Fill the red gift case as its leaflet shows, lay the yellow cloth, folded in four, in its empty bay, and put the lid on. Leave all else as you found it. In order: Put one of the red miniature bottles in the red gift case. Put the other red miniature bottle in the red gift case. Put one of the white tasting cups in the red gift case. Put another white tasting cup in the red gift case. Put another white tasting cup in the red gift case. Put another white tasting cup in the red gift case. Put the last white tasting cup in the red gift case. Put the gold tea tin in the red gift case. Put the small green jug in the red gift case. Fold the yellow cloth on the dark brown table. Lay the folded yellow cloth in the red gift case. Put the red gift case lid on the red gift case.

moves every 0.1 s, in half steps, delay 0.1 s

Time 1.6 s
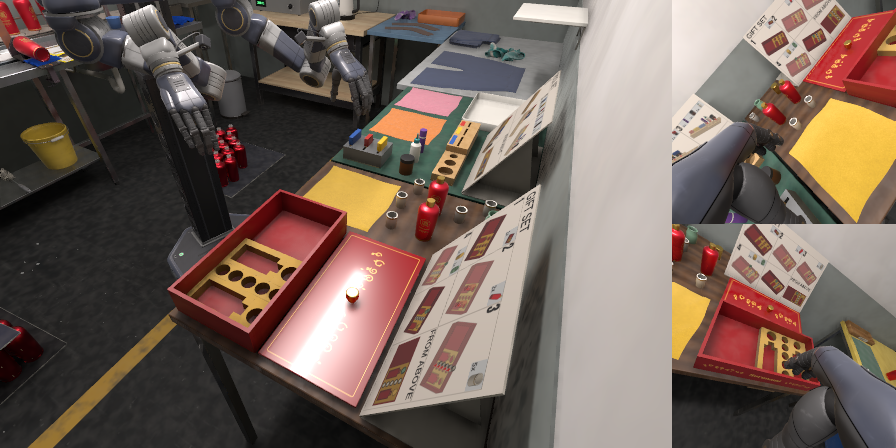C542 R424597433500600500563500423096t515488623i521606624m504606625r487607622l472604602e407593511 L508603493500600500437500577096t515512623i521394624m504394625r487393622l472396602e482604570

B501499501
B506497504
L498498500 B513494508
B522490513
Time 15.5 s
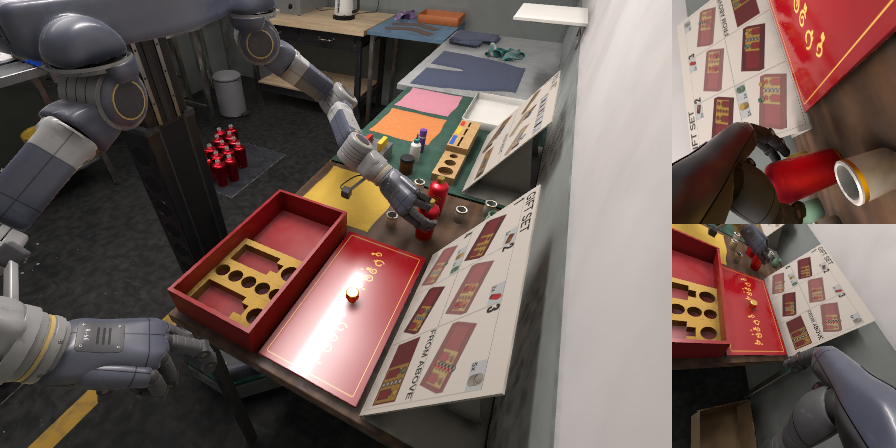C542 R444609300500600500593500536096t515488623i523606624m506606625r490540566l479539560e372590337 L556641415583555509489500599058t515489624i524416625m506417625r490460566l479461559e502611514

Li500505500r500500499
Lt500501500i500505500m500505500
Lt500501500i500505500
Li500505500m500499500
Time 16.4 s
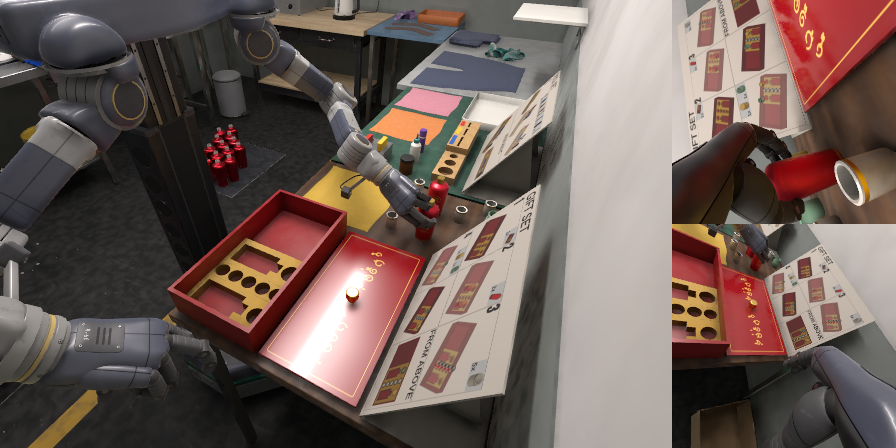C542 R444609300500600500593500536096t515488623i523606624m506606625r490540566l479539560e372590337 L556641415583555509489500599045t515484624i524425625m506424625r490460564l479461558e502611514

L498500502r500500497
Lr500500497l500500498
Lr500500497l500500498
hold
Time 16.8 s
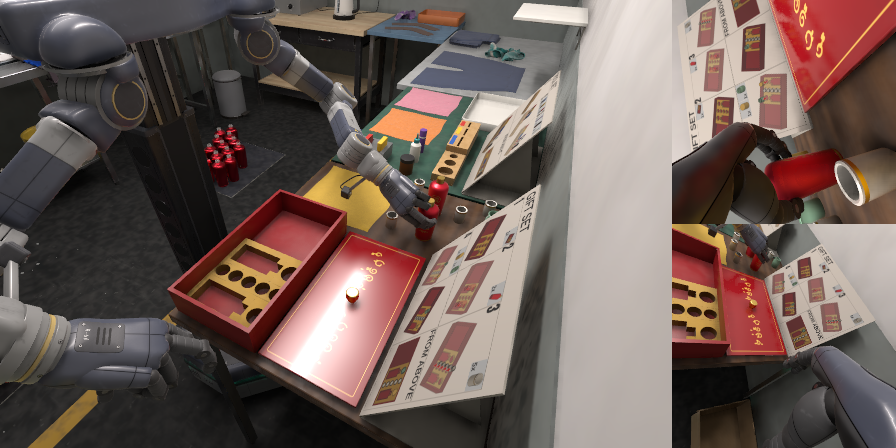C542 R444609300500600500593500536096t515488623i523606624m506606625r490540566l479539560e372590337 L556641415583555509489500599044t515483624i524425625m507424625r490460560l479461555e502611514

Lr500499498l500499498
hold
L498484502
L494456500500500502500t505463489r499499499l500499499e524474499
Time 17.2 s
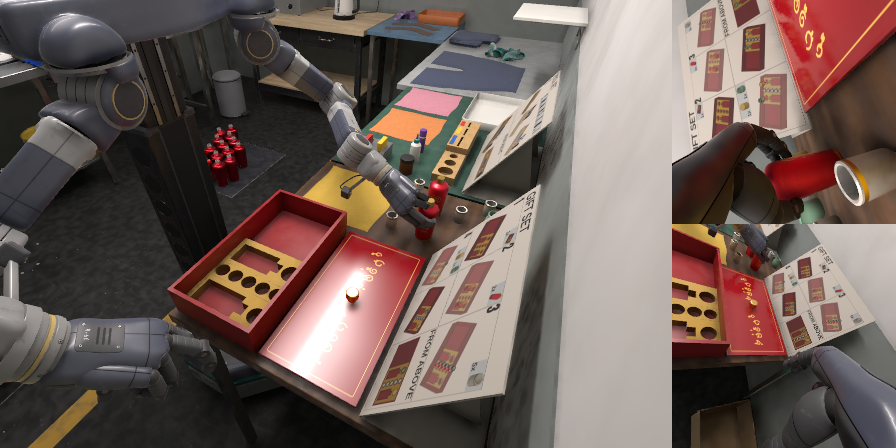C542 R444609300500600500593500536096t515488623i523606624m506606625r490540566l479539560e372590337 L556640415583555509489500599044t515483624i524425625m507424625r491459558l479460552e503610514

L482432497502502508500
L460422492503506518500
L439430487505510526500t503463488r500499499l500499499
L429450483505512532500
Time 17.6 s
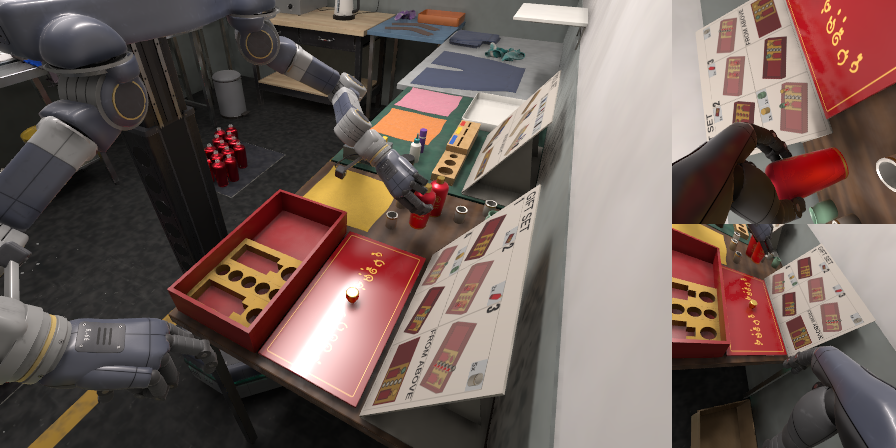C542 R444609300500600500593500536096t515488623i523606624m506606625r490540566l479539560e372590337 L550627413578562507492498600044t517483624i524425625m507424625r490458557l478459551e509603513

L427464481505512534500
L427472481505510534500
L427476479505512534500
L427480479505512534500e518476463
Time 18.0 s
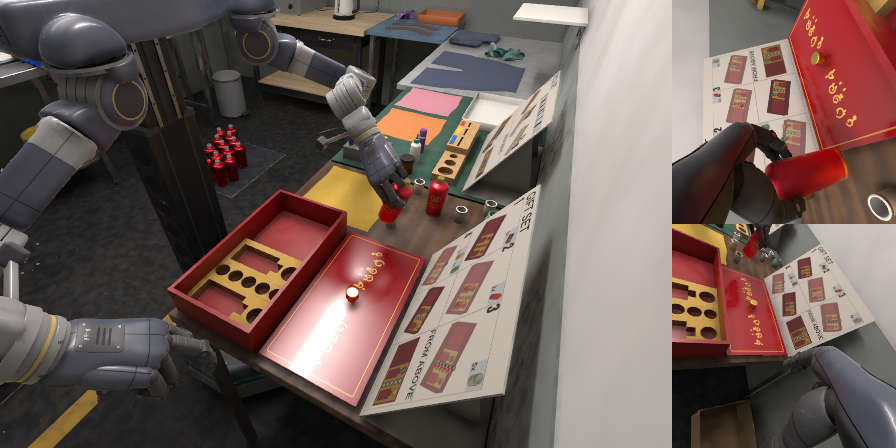C542 R444609300500600500593500536096t515488623i523606624m506606625r490540566l479539560e372590337 L531620408558582504504492600044t517483624i524425625m507424625r490458556l478458551e516595505

L427482481505512534500
L427486481506510536500
L427490481506510536500
L429492481505512534500t501463489r500499499
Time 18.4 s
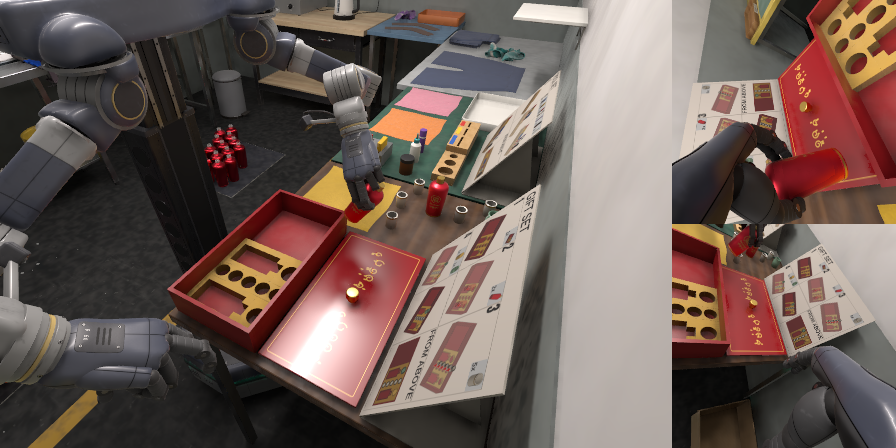C542 R444609300500600500593500536096t515488623i523606624m506606625r490540566l479539560e372590337 L514618403534594504515490598044t517483624i524425625m507424625r490458556l478458551e518592497

L429496481505512534500
L427500479505512534500
L427504479505512534500
L429508479505512534500e492512464
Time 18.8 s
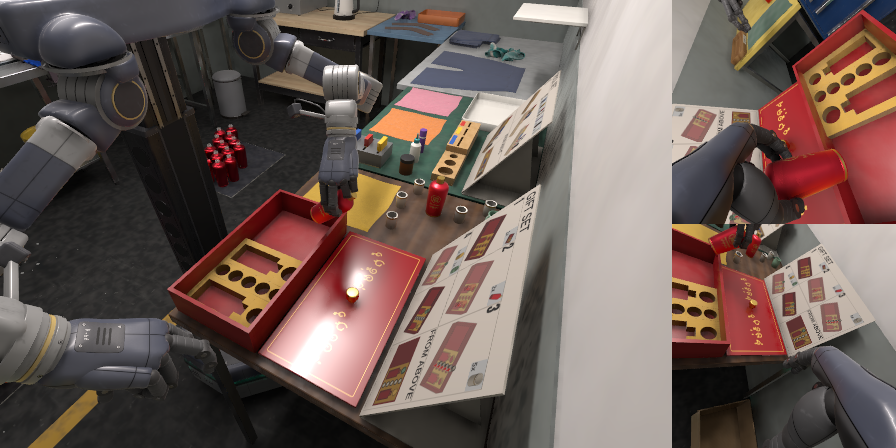C542 R444609300500600500593500536096t515488623i523606624m506606625r490540566l479539560e372590337 L499618398513599506526491596044t515483624i524425625m507424625r490457556l478458550e518594490

L429512481505512534500e491514466
L429514481505512534500
L427516479506512536500
L427520479506510536500
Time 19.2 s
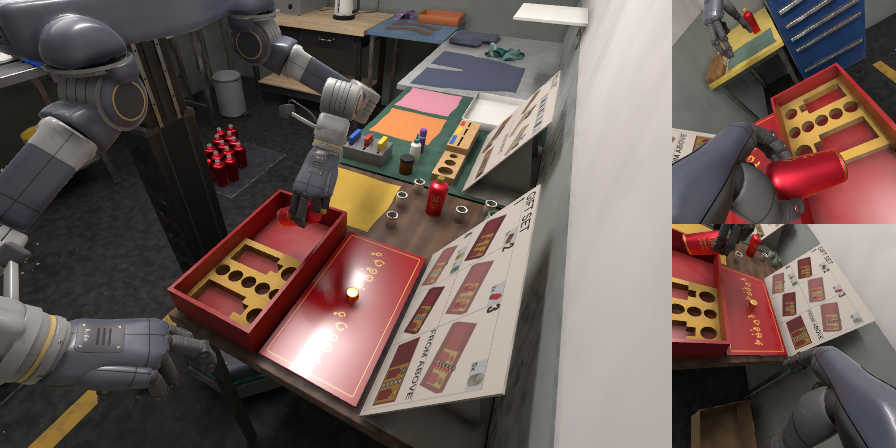C542 R444609300500600500593500536096t515488623i523606624m506606625r490540566l479539560e372590337 L482621393488599510536495593044t515483624i524425625m507424625r490457555l478458550e516597483

L429526479505510534500t504463488
L429530479505512534500
L433542481505512530500
L445560486503508526500e467534485
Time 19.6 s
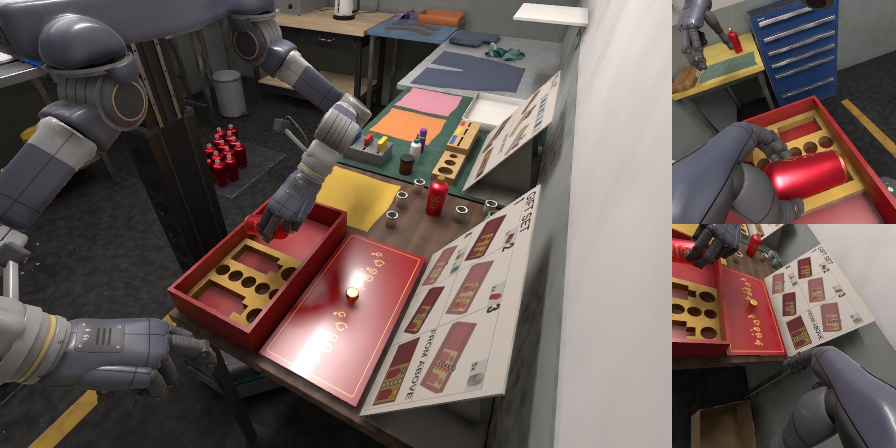C542 R444609300500600500593500536096t515488623i523606624m506606625r490540566l479539560e372590337 L466628388464592517545501589044t515483624i524425625m507424625r490457555l478458550e510604475

L462566492501504518500
L480560497500502510500
L492544500
L498520502
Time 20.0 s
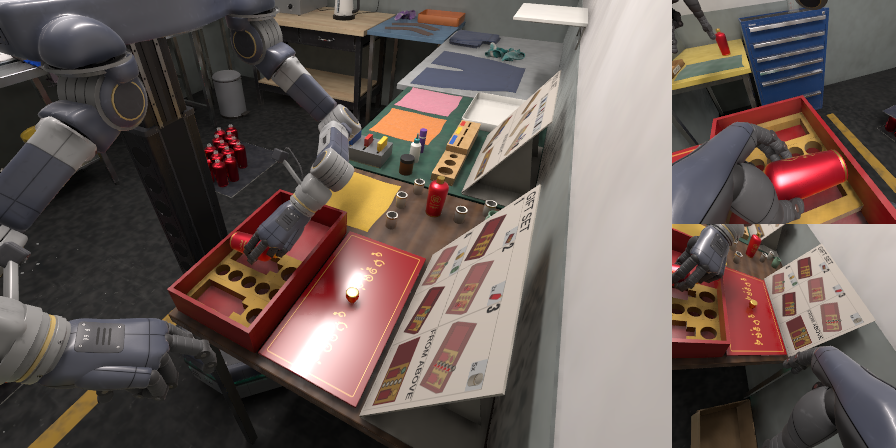C542 R444609300500600500593500536096t515488623i523606624m506606625r490540566l479539560e372590337 L458642386454587520548505588044t515483624i524425625m507424625r490457555l478458550e502612474

hold
hold
hold
L500498502500500502500t505463488m498519494
L502502502502500506500
